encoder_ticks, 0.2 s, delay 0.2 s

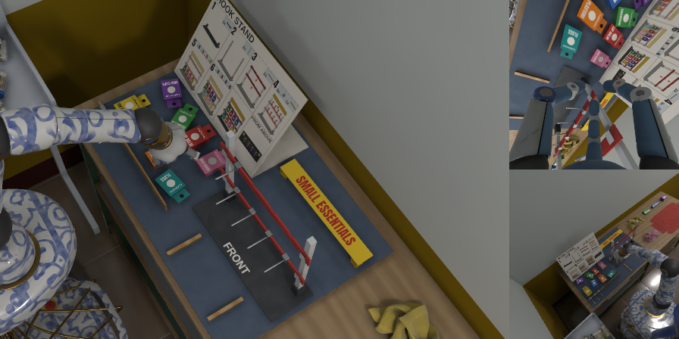R joints 25 9 19 116 13 35 -19, 523 -17 244, 37 13 -92, 93 3 37, 32, tips 0 -24 147, 21 12 147, -20 12 147. Torso joints 584. Base. Camera 158 -778 1674, 30 38 -87, 84 -54 5
2332,2154,2262,3369,2191,2447,1826,32,0,-24,147,21,12,147,-20,12,147,584,0,0,2048

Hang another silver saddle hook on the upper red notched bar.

2164,2222,2292,3399,2012,2416,2151,32,0,-24,147,21,12,147,-20,12,147,585,0,0,2048
